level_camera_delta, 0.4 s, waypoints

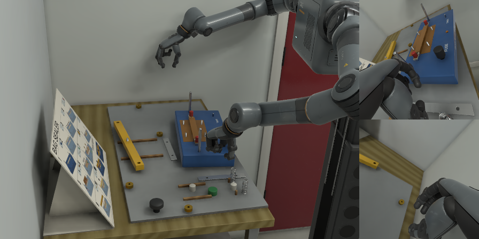R -26 630 1828, 0 100 0, -100 0 -3, 30, tips 16 24 123, 26 70 125, 6 69 125, -13 40 67. L 161 745 1274, 7 100 4, 65 -2 -76, 13, tips 17 -26 108, 26 -67 109, 6 -43 75, -13 -40 66. Base. Camera 840, 1 44 90, 100 -3 0

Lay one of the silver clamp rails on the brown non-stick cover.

R499501504500500500499t500500500i500501500m500500500r500500500 L501551499496541509501t500500500i500499500m500500500r500500500
